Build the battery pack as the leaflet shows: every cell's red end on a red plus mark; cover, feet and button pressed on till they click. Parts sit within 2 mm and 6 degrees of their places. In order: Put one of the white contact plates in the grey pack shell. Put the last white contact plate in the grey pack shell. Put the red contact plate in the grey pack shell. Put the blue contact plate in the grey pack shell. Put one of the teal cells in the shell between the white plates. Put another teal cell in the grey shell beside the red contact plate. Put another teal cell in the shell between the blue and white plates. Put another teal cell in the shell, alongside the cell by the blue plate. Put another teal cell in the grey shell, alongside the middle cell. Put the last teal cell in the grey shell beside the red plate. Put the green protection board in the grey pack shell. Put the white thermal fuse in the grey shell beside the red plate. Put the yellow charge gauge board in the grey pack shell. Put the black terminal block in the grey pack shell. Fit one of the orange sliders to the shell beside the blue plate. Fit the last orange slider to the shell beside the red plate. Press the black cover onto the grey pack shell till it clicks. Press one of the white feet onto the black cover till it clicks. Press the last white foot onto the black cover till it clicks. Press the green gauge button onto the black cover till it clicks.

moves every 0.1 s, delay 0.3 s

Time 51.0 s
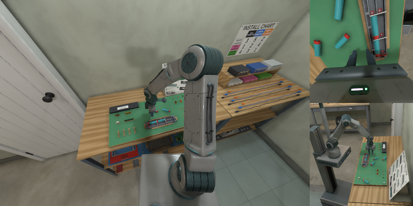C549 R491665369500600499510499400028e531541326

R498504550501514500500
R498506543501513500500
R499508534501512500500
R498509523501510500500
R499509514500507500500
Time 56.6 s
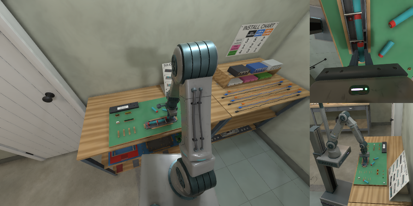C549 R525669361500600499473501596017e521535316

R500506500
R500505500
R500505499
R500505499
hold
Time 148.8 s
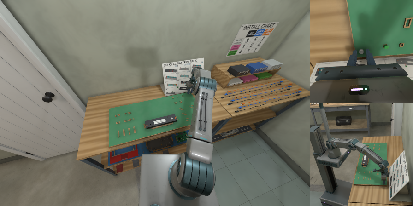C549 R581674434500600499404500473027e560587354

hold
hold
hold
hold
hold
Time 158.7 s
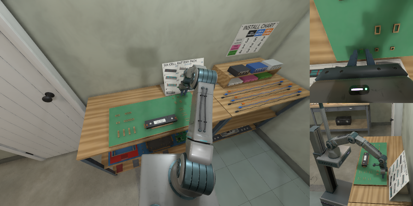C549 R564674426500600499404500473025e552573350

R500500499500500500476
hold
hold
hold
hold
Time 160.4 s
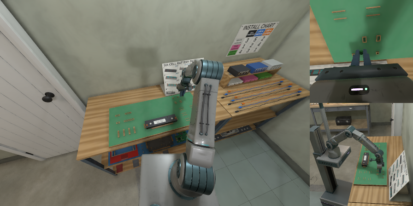C549 R556665414501600500404501473011e548557341

R471498456
R471499456
R471501456
R472503456
R473504458
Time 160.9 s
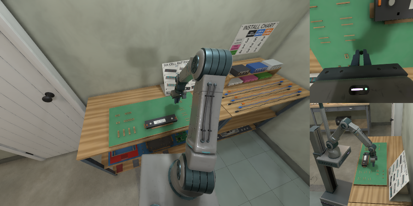C549 R538662388501600500404501473011e538540325

R476505464
R480507471
R487508480
R492508488
R497505494
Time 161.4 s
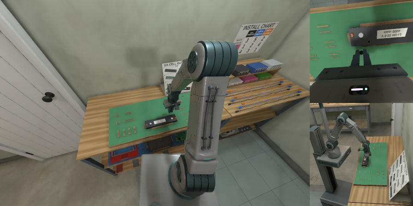C549 R526664369501600500404501473011e532534317

hold
hold
hold
R500503500
R500505500500501500500
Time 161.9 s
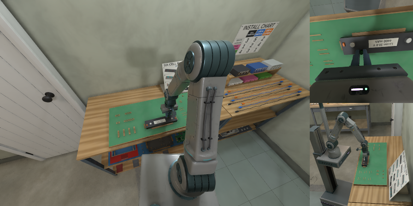C549 R522667362501600499404500473011e530534316

R500505500
R500504500
R500503500
R500503500
R500504500
R500505500
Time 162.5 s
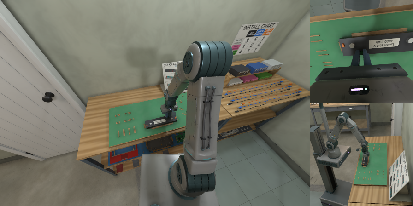C549 R522669363501600499404500474011e530535317

R500506500
R500506500
hold
hold
R500503500
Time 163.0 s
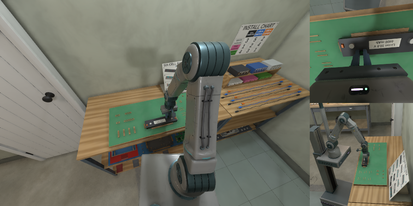C549 R522670363501600500404501474011e530535319

R500501500
R500499500
R500498500
hold
hold
R500499500
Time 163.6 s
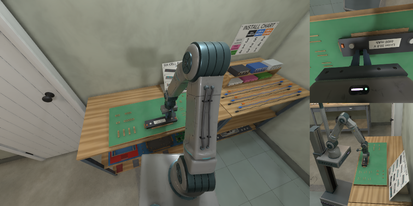C549 R522670363501600499404501474011e530535318

R500500500500500500510
R500500500500500500508
hold
hold
hold
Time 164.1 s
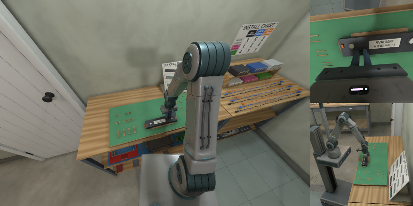C549 R522669363501600499404501474021e530535318

hold
R500493499
R501485499
R501475498
R501467496
R501460494
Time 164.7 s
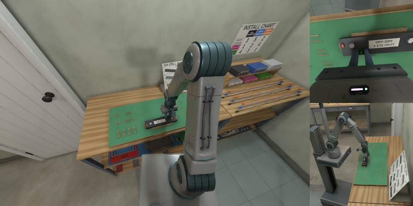C549 R522667362501600499404501474019e530535317

R502458491500500500540
R503461490500500500540
R503468490500500500540
R502477492
R501486495
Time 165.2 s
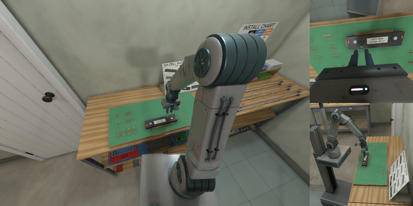C549 R522649360501600500404501474036e531527302

R501494497
hold
R500500500
hold
hold
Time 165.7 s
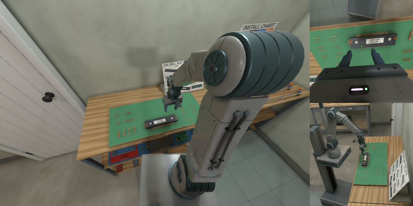C549 R523640356501600500404501474060e532523291

hold
hold
hold
hold
hold
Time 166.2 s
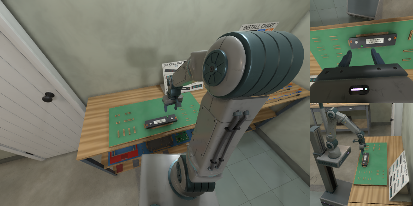C549 R523640357501600500404501474060e532523291

hold
hold
hold
hold
hold
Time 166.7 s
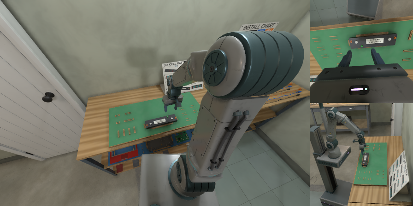C549 R523640357501600500404501474060e532523291

done
